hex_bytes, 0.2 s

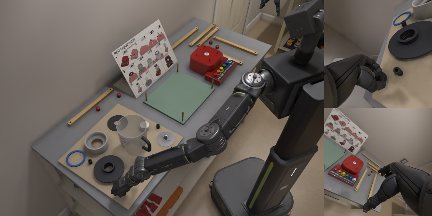R 541 764 1359, 0 100 0, -69 0 72, 81, tips 13 -10 103, 18 89 104, 3 90 105, -11 90 102, -24 88 86. L -188 1162 568, 0 100 0, 98 0 19, 25, tips 13 -21 104, 20 -58 105, 5 -59 105, -8 -34 48, -18 -34 44. Base. Camera 2051, -1 74 67, 100 1 0

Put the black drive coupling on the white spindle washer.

8008008008008008000008008008008008008008008008008008008008008008008017FE745800800800E16800800800800800800800800800800800800800800800800800800
